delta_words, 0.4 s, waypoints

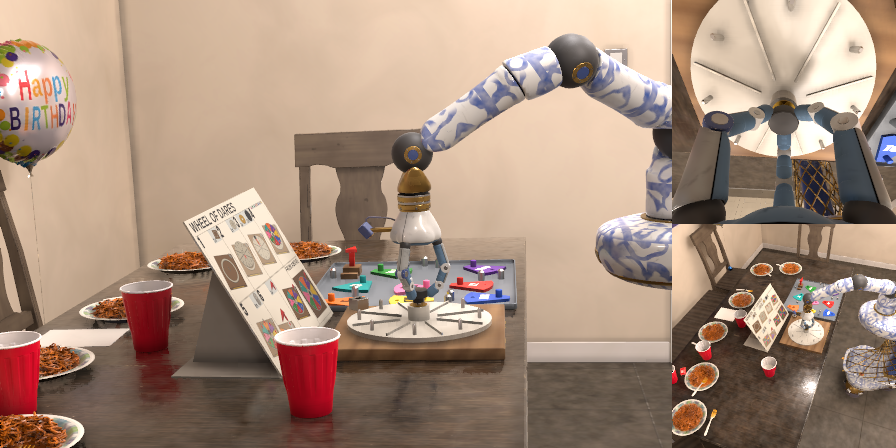R 127 443 1932, 0 100 0, 56 0 83, 28, tips 0 -22 145, 18 11 145, -19 11 145. Base. Camera 1292, -1 16 99, 100 5 0

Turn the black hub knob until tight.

R right 1 up 1 near 1 tipaway 0 open 5t500497500i502502500m498502500 B500500500
